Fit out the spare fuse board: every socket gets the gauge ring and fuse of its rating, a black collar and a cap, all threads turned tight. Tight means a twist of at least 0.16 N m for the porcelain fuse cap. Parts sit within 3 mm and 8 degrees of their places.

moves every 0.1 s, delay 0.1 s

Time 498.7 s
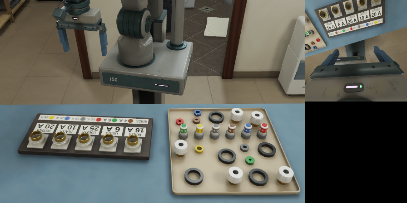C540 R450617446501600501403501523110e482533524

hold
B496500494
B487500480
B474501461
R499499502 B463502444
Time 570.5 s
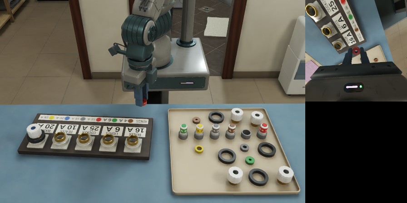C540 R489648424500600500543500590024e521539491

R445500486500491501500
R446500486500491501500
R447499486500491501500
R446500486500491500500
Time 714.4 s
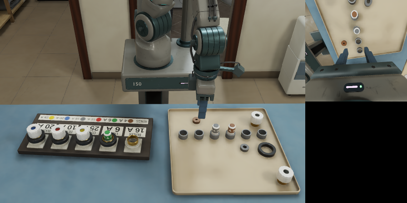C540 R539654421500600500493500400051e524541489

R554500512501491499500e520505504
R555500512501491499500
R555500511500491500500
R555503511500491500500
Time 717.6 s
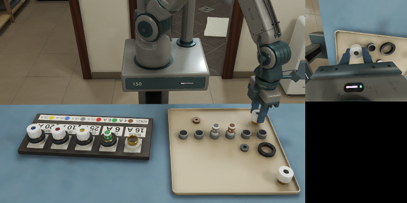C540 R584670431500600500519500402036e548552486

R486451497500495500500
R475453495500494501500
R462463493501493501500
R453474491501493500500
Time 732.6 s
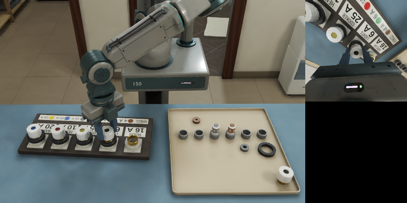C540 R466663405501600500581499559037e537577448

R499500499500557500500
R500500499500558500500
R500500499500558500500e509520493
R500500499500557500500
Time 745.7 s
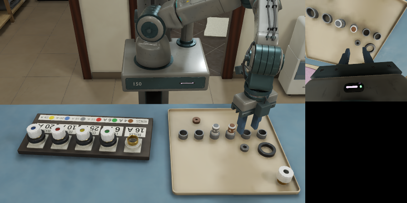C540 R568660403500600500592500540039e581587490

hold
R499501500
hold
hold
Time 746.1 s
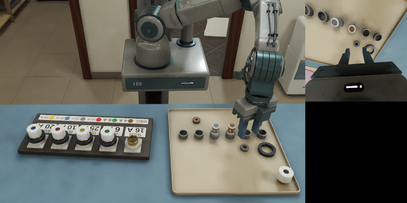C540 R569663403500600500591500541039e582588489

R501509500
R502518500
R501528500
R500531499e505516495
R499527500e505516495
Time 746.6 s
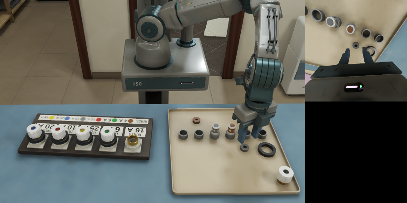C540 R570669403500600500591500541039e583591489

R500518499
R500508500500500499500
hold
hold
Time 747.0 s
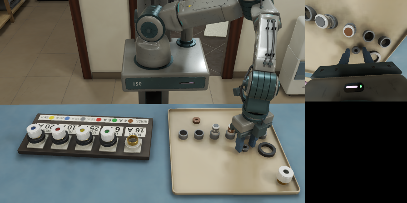C540 R570678403500600500591500541039e584596487

R500499500500500500461
hold
hold
hold
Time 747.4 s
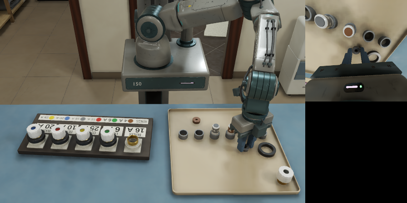C540 R570678403500600500591500541025e584595487

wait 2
R500491500
R499481500
R497466500500498500500
R494457501500495500500e492479505
R485451500500492500500e489475504
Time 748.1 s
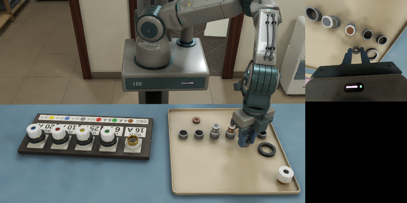C540 R569671403500600500591500541025e583591488

R475454501500489500500e486473502
R463463501500488500500e483473497
R454474501501488501500e483476494
R447486500501489501500e482480489
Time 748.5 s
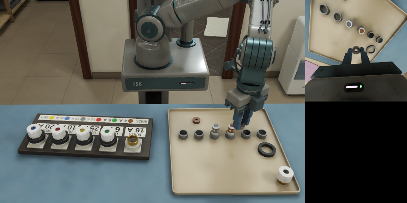C540 R560652403501600499584500554025e577581489

R445494500500488500500e482483487
R444499501500488500500e481486485
R444499501500488501500e480487483
R444500500500489501500e479487482
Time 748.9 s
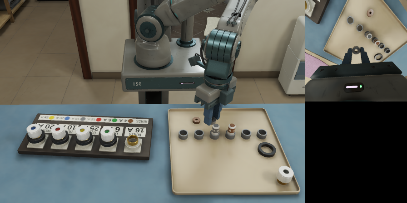C540 R538648403501600500574499567025e570573484

R444500501500489500500e477488480
R444500501500488500500
R443500501500488500500
R443500500500488501500
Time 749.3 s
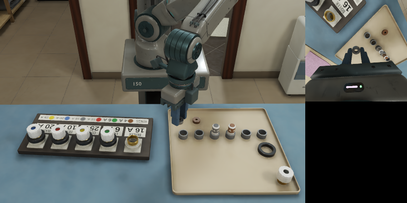C540 R516649403501600500562499578025e560568476

R445501501500488501500e472494478
R449504501500488501500e473497478
R455507500500489500500e474498480
R469512500500491500500e481500484
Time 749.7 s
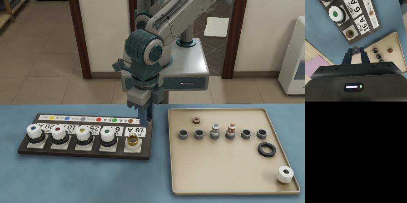C540 R493649403500600500548500588025e548565467

R484516500500493500500e491503489
R496517500
R499513500
R500507500
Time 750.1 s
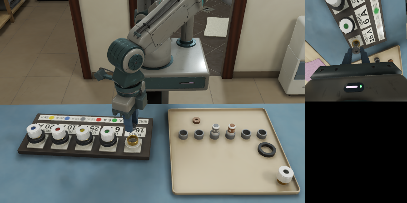C540 R485655403501600500539499592025e543566461

hold
hold
hold
R500507500
R500514501499500501500
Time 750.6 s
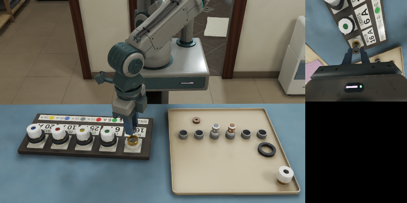C540 R485657403501600500539499592025e543566461

R500518501
R501516501
R500513500
R500510500
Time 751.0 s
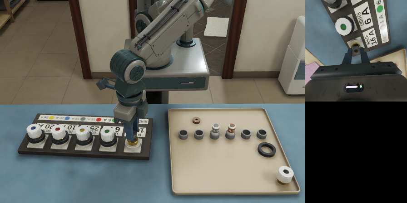C540 R485663404500600500539500592025e543568459

R500507500
R500504500
R500502500
hold
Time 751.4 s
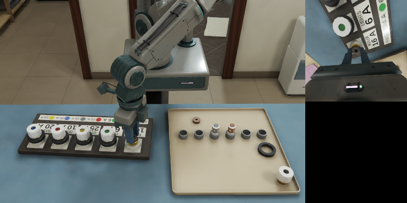C540 R485666403500600500539501592025e543569458

hold
R500500500500500500510
hold
hold
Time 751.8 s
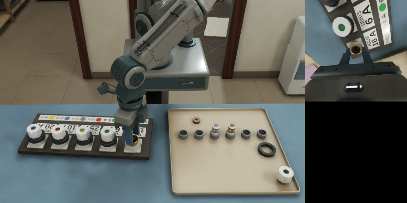C540 R485666403500600500539501592035e543569458

hold
R500499500500499500500
R502491501500496500500
R506482502500492500500
R520475504500488500500e508486521
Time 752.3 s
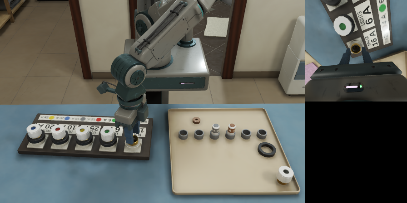C540 R485664404500600500535501594035e543569459

R534474507501485500500e515485529
R548481510501483500500e519485535
R554490511500482500500e519487536
R557497511500482500500e519490535
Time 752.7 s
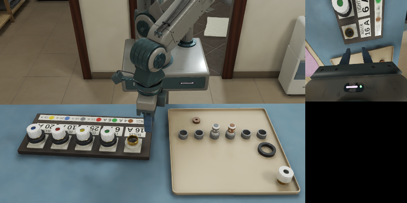C540 R500655407500600500515500599035e548562470

R558499511500482500500e518493533
R557500512500482500500e516495531
R557500512500482499500e514497529
R557502511501482499500
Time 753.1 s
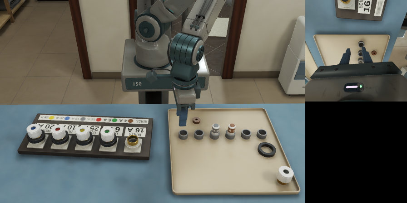C540 R524655412499600499489500599035e556559484

R556505511501483500500
R549511509500486500500
R539516508500489500500
R523518504
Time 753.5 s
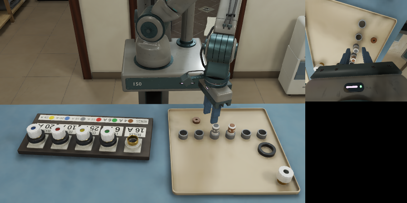C540 R545658416500600500467500595035e561559493

R509516502
R501510500
R499504500
hold
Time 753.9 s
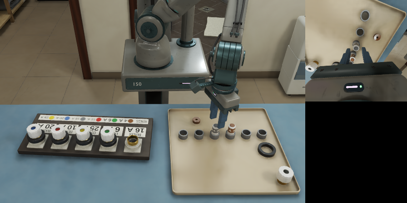C540 R549664417500600500464500593035e563562493

hold
R499508500e504504497
R499516500e506508494
R500519500e506509493
R500515500e504506494
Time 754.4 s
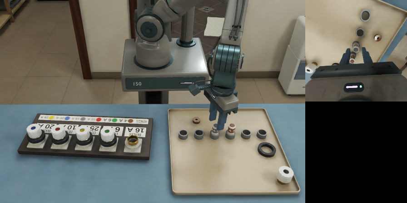C540 R549667417500600500464500593035e564563491

R500508500e502503497
Re500501499
R500501500
R500500500499500500465
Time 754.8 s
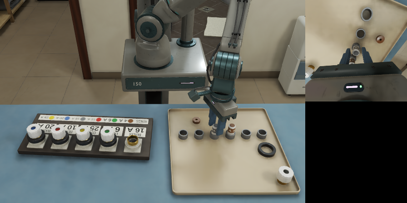C540 R549671417500600500465500593035e565565490

hold
hold
hold
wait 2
R499490500
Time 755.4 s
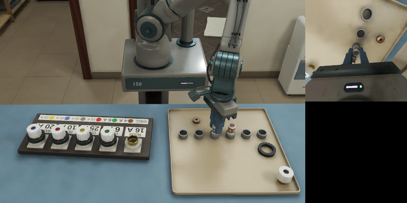C540 R549671417500600499464500593021e565565490

R499479500500499499500
R497465500500497499500
R493455499500494500500e486482513
R484451497501489501500
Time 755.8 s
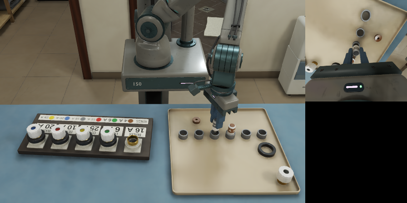C540 R548663417501600499463501593021e562561493

R474454495501486501500
R460464492500485500500
R451475490500485500500
R446487489500485500500e473489483
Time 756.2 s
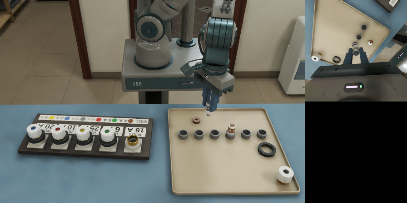C540 R539645415500600500447500585021e553552495

R444495488500485500500e476494479
R443499489500485501500
R443499489500485501500
R444500489500485501500
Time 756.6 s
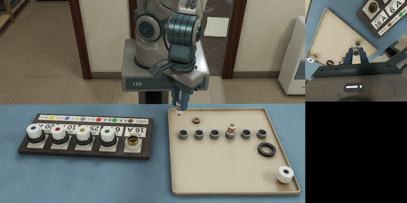C540 R516642410501600500430500572021e542549487

R444501489500485500500
R447504489500485500500e478504474
R452507490500485500500e481506475
R468512493500487501500
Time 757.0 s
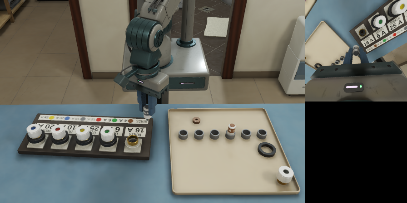C540 R494642405501600500417500555021e531549477

R482516496499491501500
R494516499
R499514500500498500500
hold
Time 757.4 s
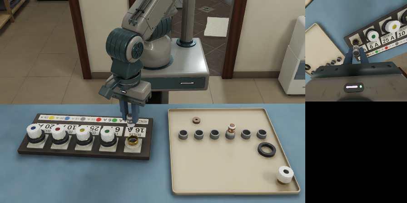C540 R484648403500600500410500543021e527551470

R500503500500500500500
hold
hold
R501507500
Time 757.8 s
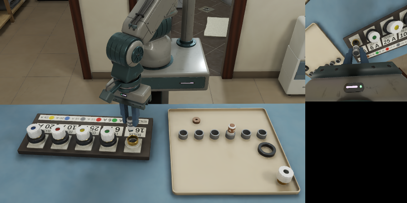C540 R484650403500600500410500543021e527552469

R501514501
R501521501
R500522500
R500520500
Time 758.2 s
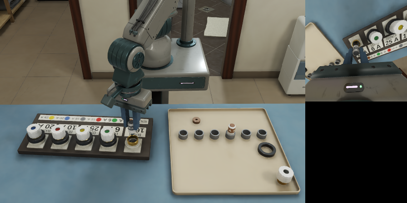C540 R485655404500600500410500543021e527553467

R500517500
R500513501
R500510500
R500506500
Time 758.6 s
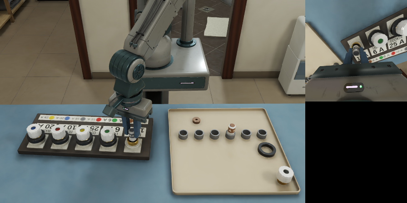C540 R485663404500600500410500543021e527556464

R500502500
hold
hold
R500502499
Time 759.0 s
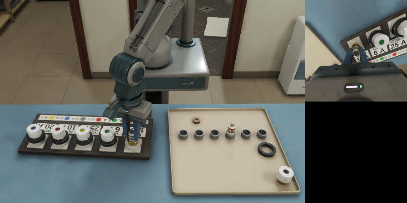C540 R485664404500600500410500543021e527556463

R500504499500500500511e504504497
hold
hold
hold
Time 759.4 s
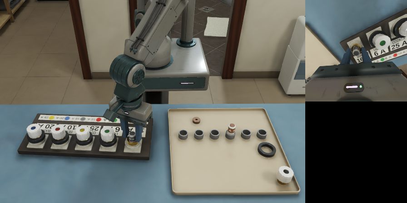C540 R485665403500600500410500543032e528557462

R499499500
R500492500
R502483500500499500532
R510477500500496500500
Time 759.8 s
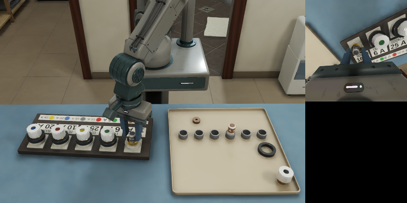C540 R485663403500600500410500543032e528557463

R521477500500492500500
R535482499500487500500
R543489499500483500500
R548495498500481500500e514496515
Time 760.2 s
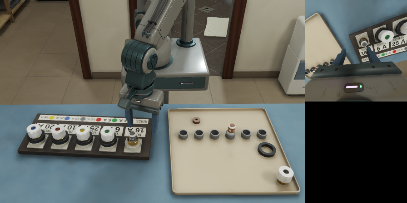C540 R495655403500600500405500530064e530552470

R549498498500481500500e515499512
R549500498500481500500
R549500498500481500500
R548500498500480500500
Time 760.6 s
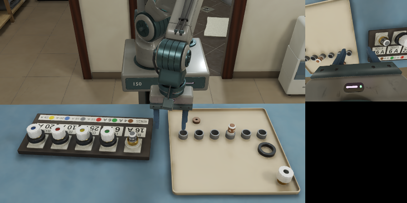C540 R515654403500600500400500504064e535551476

R549500498500481500500
R549500498500481500500
R549500499500481500500e515505505
R549500498500480500500e516506504
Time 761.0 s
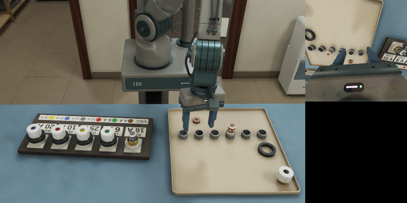C540 R535654402500600500403500476064e540551479

R548500498500481500500e514507502
R548500498500481500500e513507501
R548499499500481500500e513508500
R549500499500481500500e514509499
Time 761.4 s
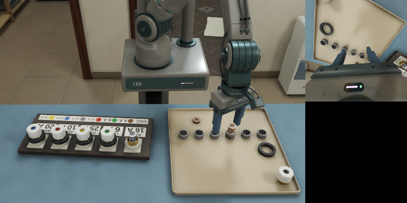C540 R554654402499600500413499451064e546554480

R549501498500481499500e515511497
R548503498500480499500e515513496
R547506498500481500500
R541513498500485500500
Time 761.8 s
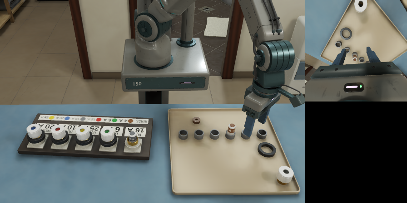C540 R574655401500600500430500429064e552559479

R533519499500489500500
R518520500500494500500
R507516500
R500508499
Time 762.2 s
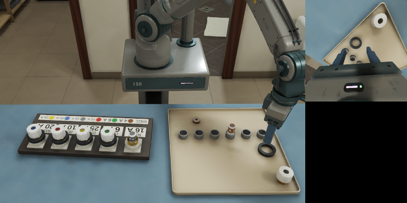C540 R586662401499600501440500420064e557565476

hold
hold
hold
R500509502
R500519503
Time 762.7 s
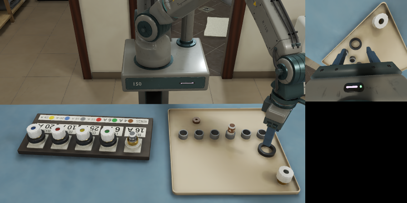C540 R585664401500600500440500420064e558566475

R500529502
R500531500
R500527500e508512494
R501518500e506508497
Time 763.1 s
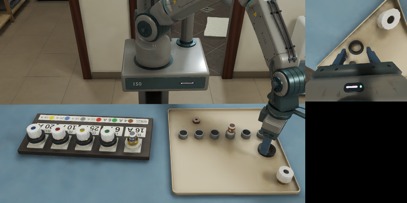C540 R586675402499600501440500420064e560570473

R500509500e503504499
Re500501500
hold
R500499500500500499460
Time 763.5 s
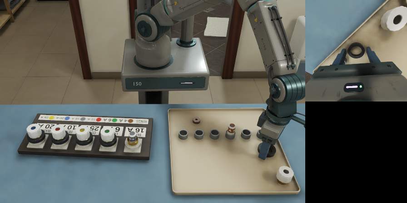C540 R586678402500600500440500420064e561572472

R500500500500500499460
R499500500500500500460
R499500500500500500490
R500500500500500500490
